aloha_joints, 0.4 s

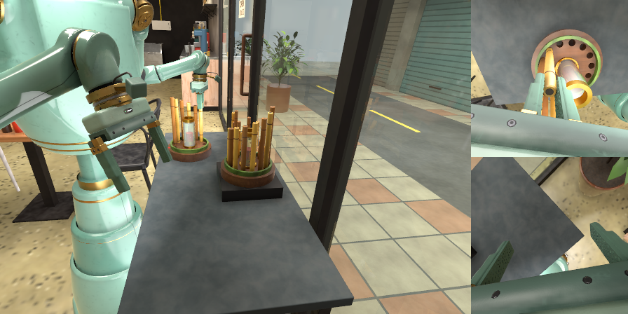R joints 32 42 -40 128 81 -126 98, 417 -216 333, 40 0 -91, 0 -100 0, 110. L joints -33 20 58 117 93 -137 27, 99 551 231, 0 0 -100, 18 -98 0, 16. Torso joints 497. Base. Camera 721 -544 567, -33 84 -44, 93 38 3
[-0.574, 0.349, 1.012, 2.042, 1.621, -2.389, 0.467, 0.15, 0.565, 0.731, -0.694, 2.232, 1.413, -2.197, 1.704, 1.00, 0.497, 0.000, 0.000, 0.000]

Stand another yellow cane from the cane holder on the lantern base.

[-0.551, 0.328, 1.004, 2.020, 1.568, -2.364, 0.421, 0.00, 0.565, 0.731, -0.694, 2.232, 1.413, -2.197, 1.704, 1.00, 0.497, 0.000, 0.000, 0.000]
